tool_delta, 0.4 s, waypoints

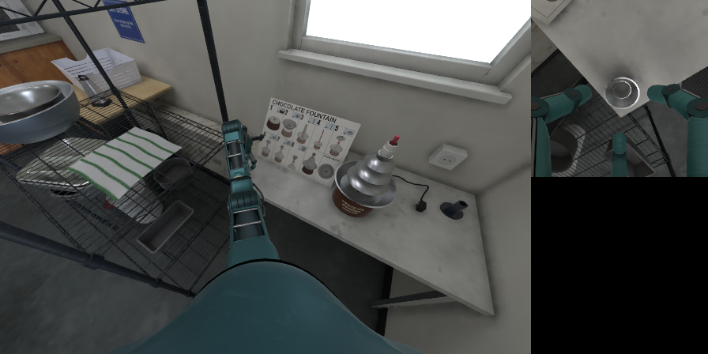R -101 599 568, 0 100 0, -13 0 -99, 75, tips 0 -46 152, 40 23 152, -40 23 152. Base. Head 0 51. Camera 688, 0 78 63, 100 0 0

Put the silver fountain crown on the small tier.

R500504566500500500501t500500500i500500500m500500500
